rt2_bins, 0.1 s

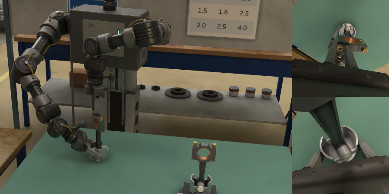R 452 98 33, -35 74 -57, 90 43 0, 79. L 426 78 221, 0 -1 -100, 76 65 -1, 22. Camera 1977 725 969, -89 -24 -38, -28 96 4

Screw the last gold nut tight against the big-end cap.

0 128 128 128 128 128 128 101 128 128 128 128 128 116 235
